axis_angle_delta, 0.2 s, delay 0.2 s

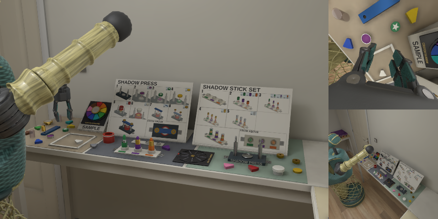R 494 222 106, 1 2 -100, 96 -29 0, 47. Base. Camera -273 -1293 584, 67 69 -27, 71 -70 -1

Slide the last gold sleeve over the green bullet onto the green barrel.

position: -2.6 9.6 -1.3; rotation: -0.05 0.07 1.00 8.8
base: 0.0 0.0 0.0
